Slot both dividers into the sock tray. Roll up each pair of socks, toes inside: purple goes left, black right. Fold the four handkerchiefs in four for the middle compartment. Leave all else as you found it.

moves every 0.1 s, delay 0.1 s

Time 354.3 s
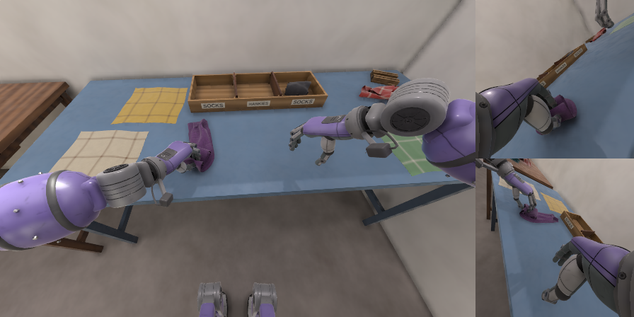C554 R547586319500600500428500570062t515508625i521586625m504586626r487586622e619544251 L464605325516592534460538417008t516460621i521439623m504436624r488437622e383556249 E500554

L501501501499500500500t500496499i500504500m500502500r500502499
Lm500502500
L500500501499500501500t500496499r500502500
L500501501t500495499i500505499m500503500r500502500
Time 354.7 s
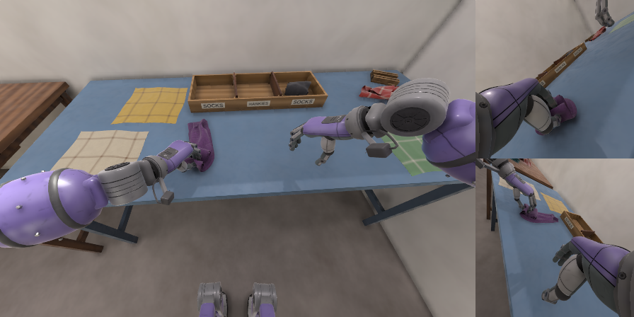C554 R547586319500600500428500570062t515508625i521586625m504586626r487586622e619544251 L464605325516593534460537416006t516460621i521440624m504438624r488439621e383556250 E500554

L501501501499500500500r500502500
L501501501499500500500t500494499r500502500
Lt500493498i500506498m500503499r500502500
Lr500502500
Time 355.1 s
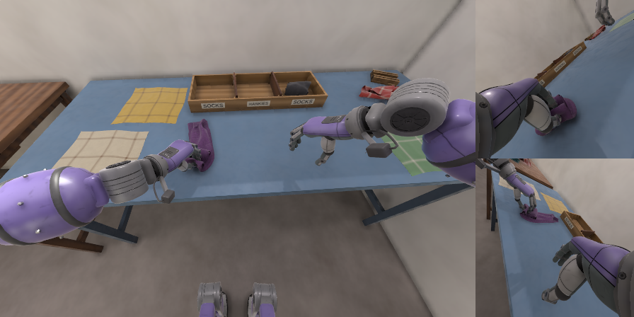C554 R547586319500600500428500570062t515508625i521586625m504586626r487586622e619544251 L464606325515593532460536416005t516460622i521440624m504439624r488441621e383556251 E500554

Lm500503499r500502500
Lt500493497
Lm500503499
hold
Lt500493498
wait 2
L500496502497498501500t500492497i499507498r500501500
L501491504493497503500
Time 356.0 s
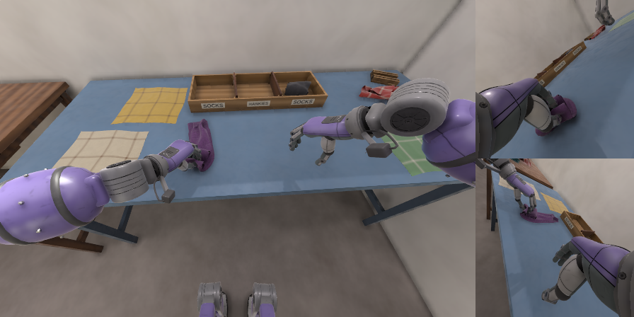C554 R547586319500600500428500570062t515508625i521586625m504586626r487586622e619544251 L464605326514594531461534415004t516459622i521440624m504440624r488443622e384556252 E500554

L503487506490497505500
L503485508487496505500i500507498m500503499
L502486509486495505500
L501488510486495505500r500501500e512492528
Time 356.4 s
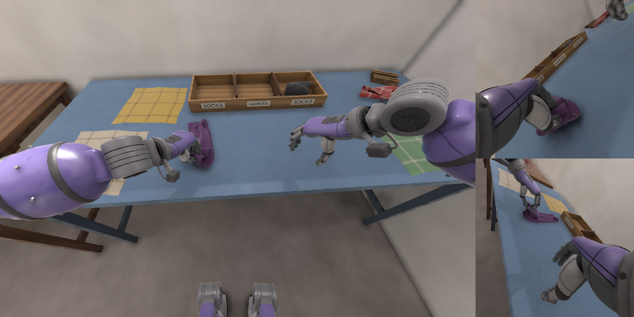C554 R547586319500600500428500570062t515508625i521586625m504586626r487586622e619544251 L465600328506599514464515408004t516460622i521441625m504441624r488443622e387553261 E500554

L501490510486495505500e514492528
L501492511486494505500
L501493511487494504500
L501494512487494504500
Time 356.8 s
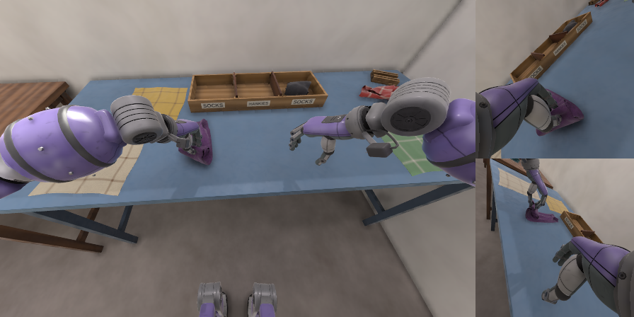C554 R547586318500600500428500570062t515508625i521586625m504586626r487586622e619544251 L465596332499600493472493404004t516460622i521441624m504441624r488444622e394550273 E500554

L501495512487494504500
L501496513486493504500
L501497513486493503500
L501498513487493502500
